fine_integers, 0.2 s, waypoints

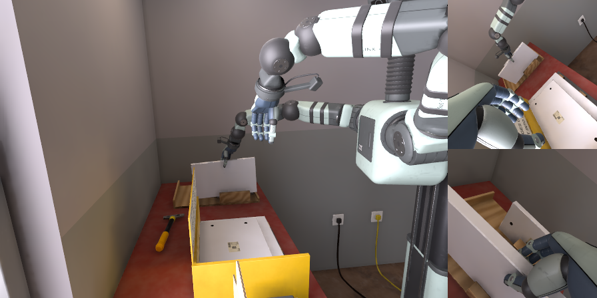R 672 -388 197, 18 21 -96, 42 -90 -12, 12, tips 14 26 104, 21 51 105, 4 50 105, -10 49 102. L 420 225 456, 0 2 -100, -36 93 2, 36, tips 12 -15 104, 18 -64 105, 3 -64 105, -10 -64 102. Base. Camera 391 860 576, 21 -95 -22, -98 -21 -4
67208,-38759,19724,-28867,-6111,-3368,1236,1387,2585,10420,2052,5126,10504,362,5035,10491,-1029,4879,10197,42036,22488,45560,-5693,30836,362,3594,1246,-1526,10416,1791,-6402,10497,319,-6359,10483,-1034,-6424,10226,0,0,0

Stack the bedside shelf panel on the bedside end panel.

67178,-38718,23303,-28828,-6094,-3477,0,1709,5846,8713,1661,3243,9666,411,4054,10030,-1000,4303,9966,41945,22542,45578,-5589,30847,354,3570,1231,-1539,10416,1792,-6385,10495,385,-6387,10465,-1030,-6430,10222,-27,83,5
